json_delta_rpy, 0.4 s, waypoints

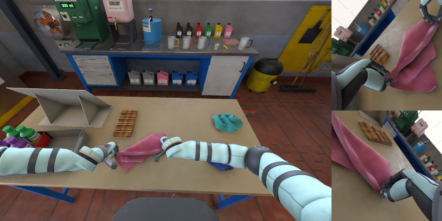R 409 8 867, -1 0 -100, 95 30 -1, 0, tips 15 37 102, 18 48 105, 4 43 103. L 357 250 903, 0 0 -100, -100 5 1, 0, tips 15 -37 102, 18 -49 105, 5 -45 103. Base. Head 0 45. Camera 85 2 1504, 69 0 -72, 0 -100 0

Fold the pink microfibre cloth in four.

{"right": {"position": {"x": 0.0, "y": 0.0, "z": -0.5}, "thumb": {"thumb_x": 2.9, "thumb_y": 29.9, "thumb_z": -18.9}, "index": {"index_x": -2.1, "index_y": -25.1, "index_z": -13.0}, "middle": {"middle_x": -0.3, "middle_y": -8.2, "middle_z": -3.9}}, "left": {"position": {"x": 0.0, "y": 0.1, "z": 0.0}, "rotation": {"roll": 0.1, "pitch": 0.0, "yaw": 0.0}, "thumb": {"thumb_x": 2.4, "thumb_y": -27.7, "thumb_z": -17.5}, "index": {"index_x": -2.0, "index_y": 25.5, "index_z": -13.6}, "middle": {"middle_x": -0.3, "middle_y": 7.8, "middle_z": -4.0}}, "base": {"forward": -0.1, "left": -0.1, "turn_left": 0.0}}
